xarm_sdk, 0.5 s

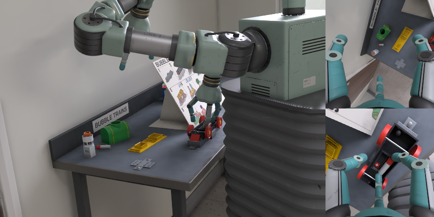R 374 66 56, 23 9 -97, -83 -50 -24, 59, tips 0 -39 146, 35 18 146, -31 14 145. L 458 302 332, 46 9 -89, -16 -97 -18, 142, tips 0 82 147, 71 -41 147, -71 -41 147. Base. Camera -796 970 566, 81 -51 -29, -55 -83 -7
right.set_servo_cartesian([373.7, 66.4, 56.5, -166.1, -2.5, -59.4])
right.set_gripper_position(353)
right.move_thumb(0.0, -39.4, 146.3)
right.move_index(34.5, 18.2, 146.3)
right.move_middle(-31.1, 14.1, 145.2)
left.set_servo_cartesian([457.9, 301.6, 331.6, -168.2, -25.3, -14.6])
left.set_gripper_position(850)
left.move_thumb(0.0, 82.0, 146.6)
left.move_index(71.1, -41.0, 146.5)
left.move_middle(-71.1, -41.0, 146.5)
base.move(0.0, 0.0, 0.0)

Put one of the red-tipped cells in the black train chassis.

right.set_servo_cartesian([372.4, 65.3, 54.8, -166.2, -2.6, -59.3])
right.set_gripper_position(437)
right.move_thumb(0.0, -41.3, 146.4)
right.move_index(36.2, 21.4, 146.9)
right.move_middle(-40.8, 26.2, 147.3)
left.set_servo_cartesian([457.8, 301.6, 331.7, -168.2, -25.2, -14.7])
base.move(0.0, 0.2, 0.0)
